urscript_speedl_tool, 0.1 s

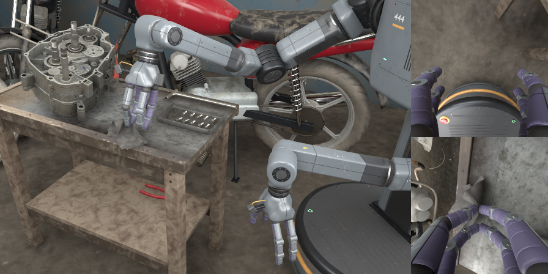R -190 550 987, -19 94 -27, 24 31 92, 0, tips 23 -9 177, 22 7 175, -22 5 176, -22 -7 175. L 220 872 857, 0 100 0, -33 0 94, 151, tips 22 88 176, 22 -88 176, -22 -88 176, -22 88 176. Camera 1248, 1 52 86, 100 -2 0

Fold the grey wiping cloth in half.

speedl(in_tool([0.046, 0.085, -0.015, 0.20, -0.03, 0.23]), a=5) # right
rq_move(255) # right
set_thumb([0.000, 0.000, 0.000]) # right
set_index([0.000, 0.000, 0.000]) # right
set_middle([0.000, 0.000, 0.000]) # right
set_ring([0.000, 0.000, 0.000]) # right
speedl(in_tool([0.000, 0.000, 0.000, 0.00, 0.00, 0.00]), a=5) # left
rq_move(0) # left
set_thumb([0.000, 0.000, 0.000]) # left
set_index([0.000, 0.000, 0.000]) # left
set_middle([0.000, 0.000, 0.000]) # left
set_ring([0.000, 0.000, 0.000]) # left
